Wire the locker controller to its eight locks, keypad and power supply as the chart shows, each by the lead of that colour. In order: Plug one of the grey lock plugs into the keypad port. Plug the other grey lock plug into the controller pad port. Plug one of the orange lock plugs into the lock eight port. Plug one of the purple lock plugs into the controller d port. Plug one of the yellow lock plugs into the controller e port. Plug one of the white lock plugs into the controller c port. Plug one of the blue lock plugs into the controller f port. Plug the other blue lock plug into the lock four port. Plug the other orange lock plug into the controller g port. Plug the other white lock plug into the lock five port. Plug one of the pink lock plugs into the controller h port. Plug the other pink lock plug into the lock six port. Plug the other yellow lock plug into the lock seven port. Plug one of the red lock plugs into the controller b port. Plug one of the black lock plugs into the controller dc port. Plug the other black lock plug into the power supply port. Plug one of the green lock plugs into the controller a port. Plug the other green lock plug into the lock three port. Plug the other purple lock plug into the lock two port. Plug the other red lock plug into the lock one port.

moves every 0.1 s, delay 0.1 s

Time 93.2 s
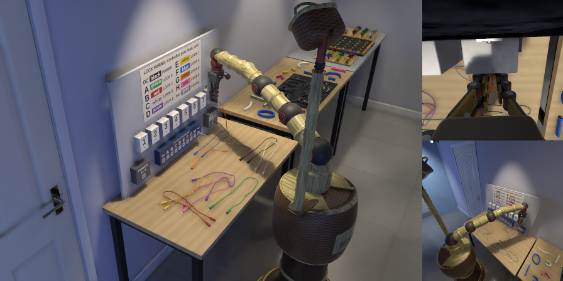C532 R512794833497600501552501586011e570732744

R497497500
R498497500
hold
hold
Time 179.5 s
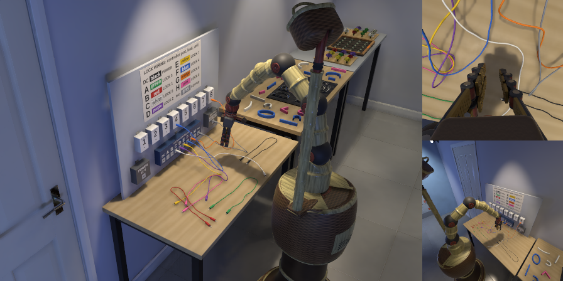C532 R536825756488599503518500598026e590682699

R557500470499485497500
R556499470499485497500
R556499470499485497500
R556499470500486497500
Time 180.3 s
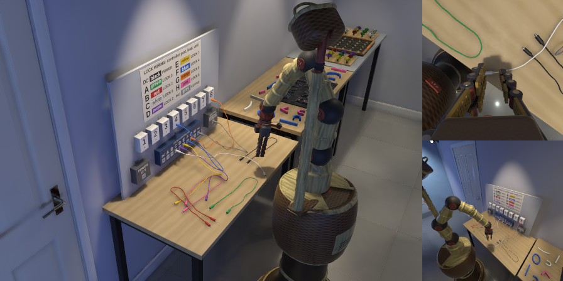C532 R577825734492600499480500598026e613672681

hold
hold
hold
hold
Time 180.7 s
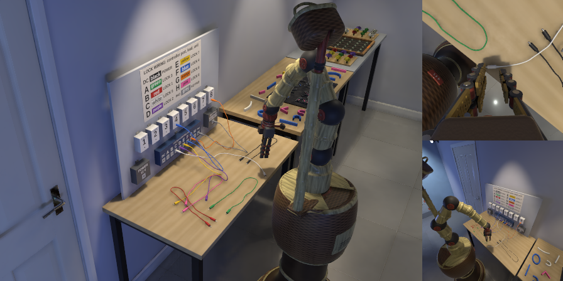C532 R577825734493600498480500598026e613672681

hold
R503498499
hold
hold
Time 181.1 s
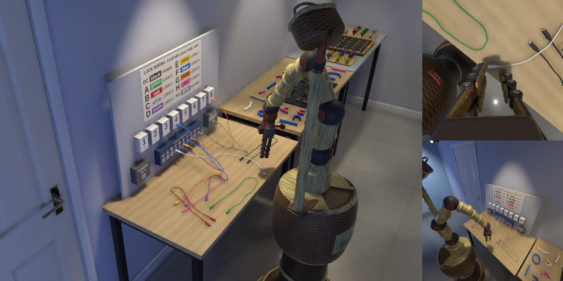C532 R578825734493600498480500598026e614672681

R501499500500498500500
R502501500500490500500
R503503501500481500500
R503505502500473500500
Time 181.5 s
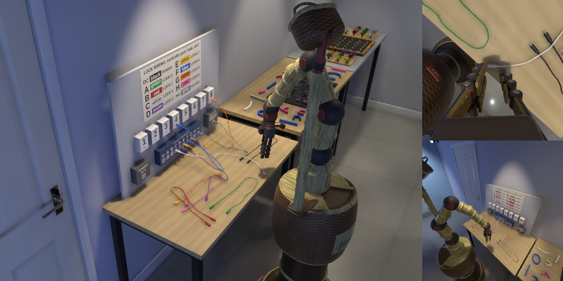C532 R578826734494600497462500593026e613672682

R503506502500468500500
R504506501500467500500
R504506502501467501500
R504506502501467501500
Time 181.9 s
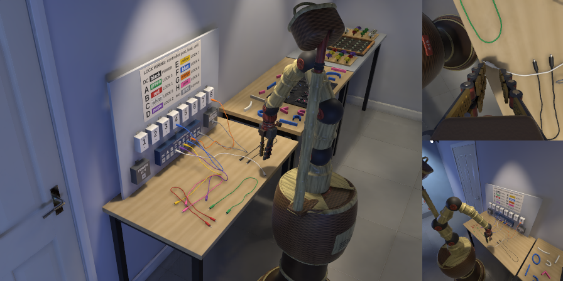C532 R579829735495600495427500569026e612674686

R504506502500467500500
R503506502500467500500
R503506502501467500500
R503506502501467500500
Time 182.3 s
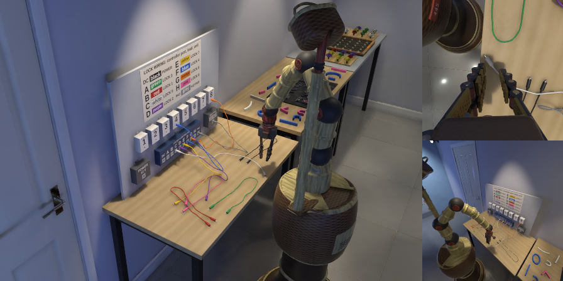C532 R580832736498600493404500527026e610676689

R503506502500468500500
R503505501500472500500
R503504501500478500500
R502501500500488500500
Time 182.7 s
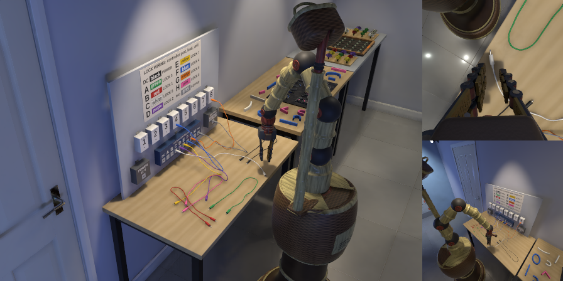C532 R581835737501600493401500486025e608678692

Re497497506
hold
hold
hold
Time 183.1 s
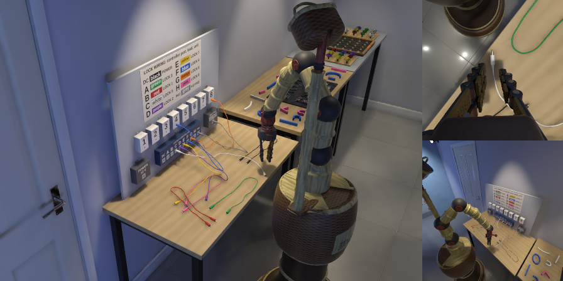C532 R581835737501600493401500483026e608678692

hold
hold
R500499500
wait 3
R501516500501499501500
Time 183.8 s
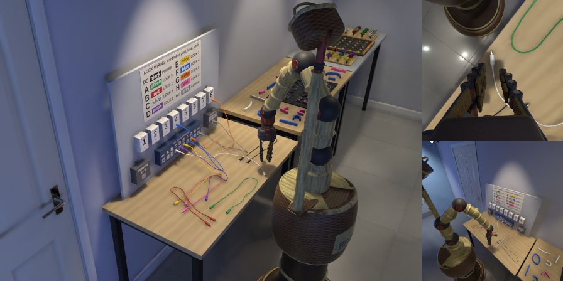C532 R581835737501600493401500483026e608678692

R501534500501498501500
R502545499
R501543499
R502531498
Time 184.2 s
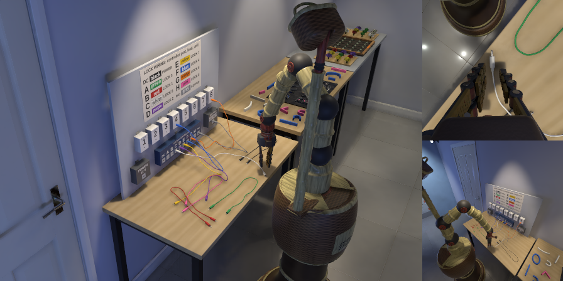C532 R581849738501600493402500481026e602688703

R502518498
R501509499
R501506499
hold
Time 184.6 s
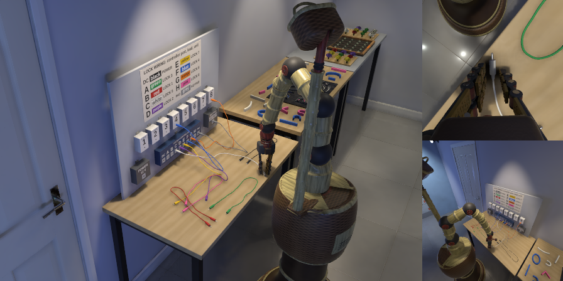C532 R581857737501600493402499481026e600691707

R500502499
hold
hold
R501502499499500500474
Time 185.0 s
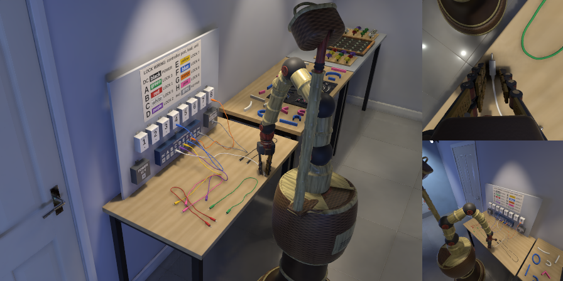C532 R581857737501600494402500481026e600691707

hold
hold
hold
hold
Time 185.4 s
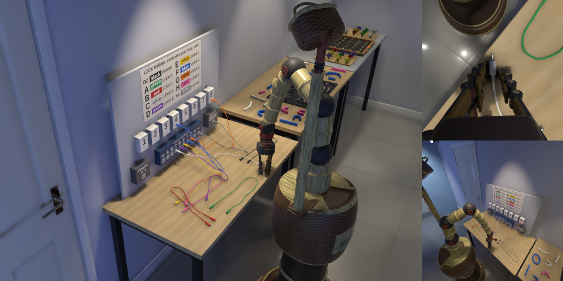C532 R581857737502600494402500482024e599691707

hold
R499501499
hold
hold
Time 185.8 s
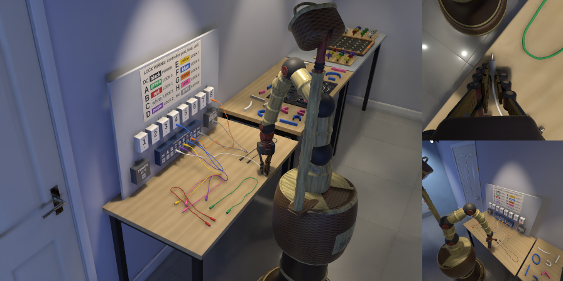C532 R581858737502600494402500482011e599692707

hold
hold
hold
R497482503500503501500
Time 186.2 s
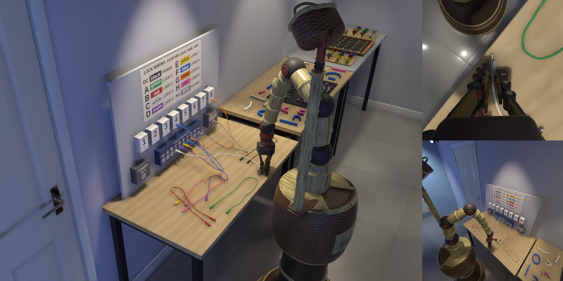C532 R581857737501600493402500482010e599692707

R493463508500508501500
R486447510500514500500
R480443508499518500500
R474440509500520500500
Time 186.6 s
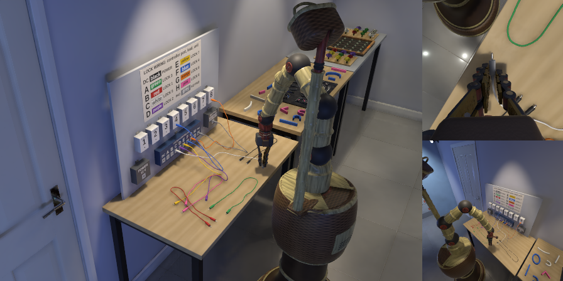C532 R576839741500600494400499499010e604681697

R471441509500521500500
R468443509499523500500
R465447509499526500500
R459455511499530500500
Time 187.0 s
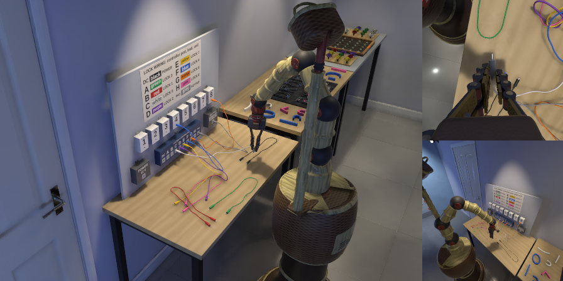C532 R563816745498600495405500532010e606673687

R454464514500534501500
R451474515500536501500
R450480514500537501500
R450483513500537500500
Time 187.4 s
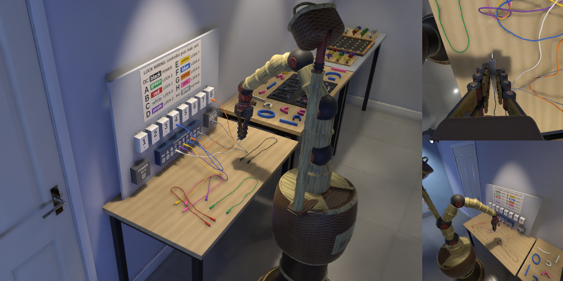C532 R542805751496600497433500575010e600673689

R451484514500537501500
R451484514500537501500
R452484514500537501500
R452483514501537501500
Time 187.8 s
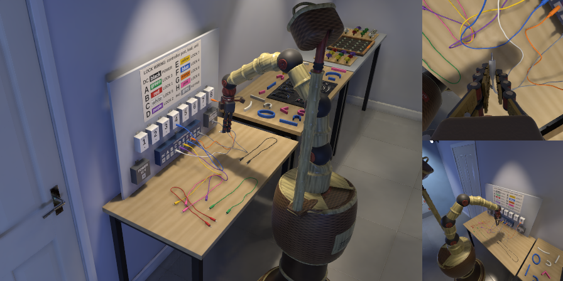C532 R521799757495600499481500598010e590677693

R452484515501537501500
R451484515500537501500
R450486516500535501500
R451493518500529501500
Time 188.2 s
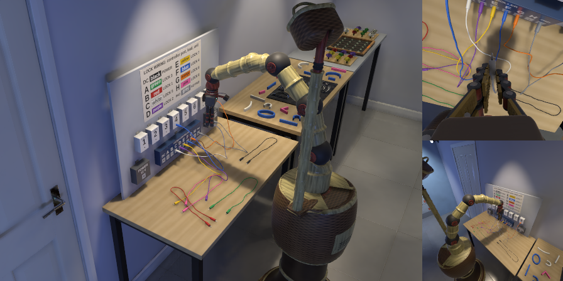C532 R499793763496600502534499594010e577684699

R455501519500520501500
R466504518500511501500
R477502514
R490499507501500501500
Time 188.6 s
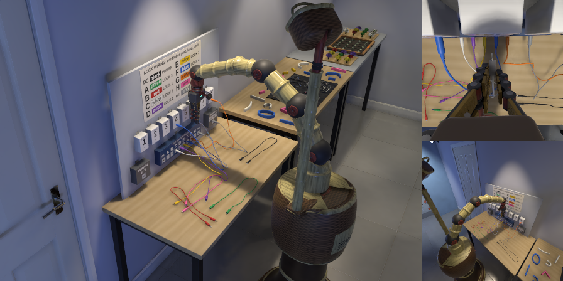C532 R483794771497600502551500586010e565695705

R499497502
hold
hold
hold
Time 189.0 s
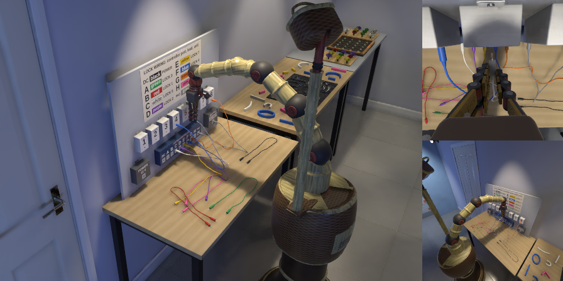C532 R483794771496600503551499586010e565695705

hold
R501499500
R502499500
hold
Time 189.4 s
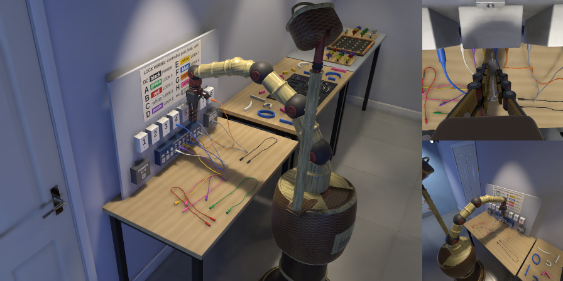C532 R483794771496600503551499586010e565695706

hold
hold
R498497503
R494496505500501501500
R493496505
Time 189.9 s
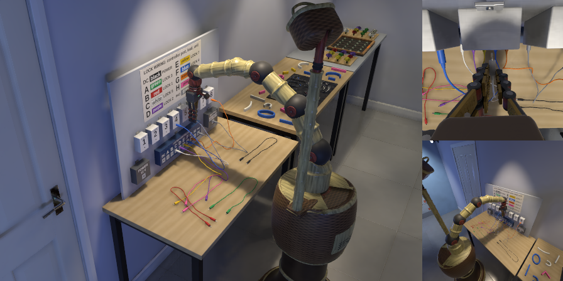C532 R481794773496600503551500586010e564697707

R494497504
R496498503
R496497504
R494497505500500501500
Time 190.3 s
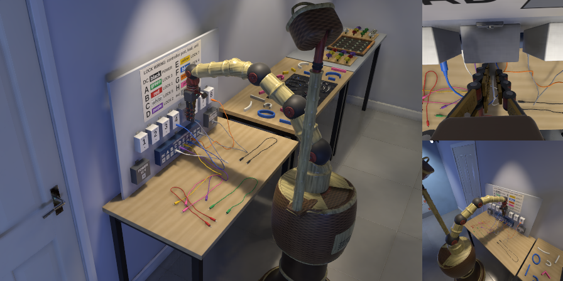C532 R479794774496600502551500586010e562699708

R492497507
R492496507
R491496507
R492496506
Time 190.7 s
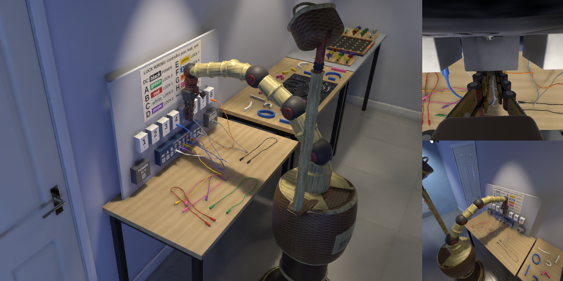C532 R477794775497600501551501586010e559703710

hold
R497496504
R500497502
hold
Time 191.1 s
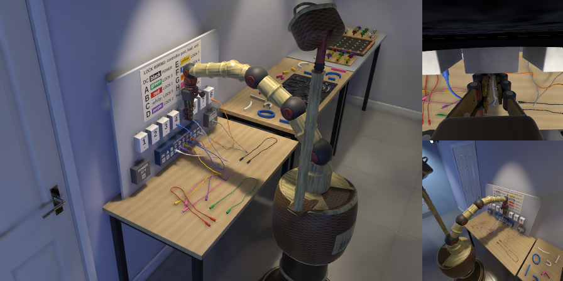C532 R477794775497600501551500586010e559703710

hold
hold
hold
hold
